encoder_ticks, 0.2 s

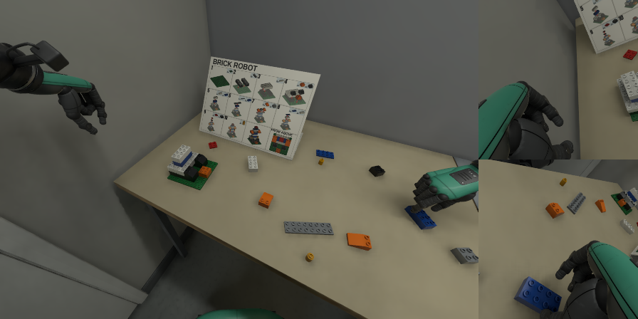R joints 73 86 -85 71 130 -88 -115, 359 -519 46, 0 1 -100, -6 100 1, 28, tips 15 17 125, 15 77 125, 7 43 74, -10 40 66, -22 39 60. L joints 82 78 -60 115 75 -74 31, 496 315 243, 1 0 -100, -100 9 -1, 11, tips 15 -28 124, 15 -65 125, 7 -43 74, -10 -40 66, -21 -39 60. Torso joints 278. Base. Head -2 40. Camera 124 -4 485, 71 -3 -71, -4 -100 0
2883,3026,1077,2855,3522,1051,739,28,15,17,125,15,77,125,7,43,74,-10,40,66,-22,39,60,2977,2940,1364,3354,2906,1206,2404,11,15,-28,124,15,-65,125,7,-43,74,-10,-40,66,-21,-39,60,278,0,0,2048,2024,2501

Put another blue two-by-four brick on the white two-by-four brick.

2882,3024,1077,2854,3517,1053,738,29,15,16,124,15,76,125,7,43,74,-10,40,66,-21,39,60,2977,2941,1364,3354,2906,1206,2403,11,15,-28,124,15,-65,125,6,-43,75,-10,-41,66,-21,-39,59,278,0,0,2048,2024,2501
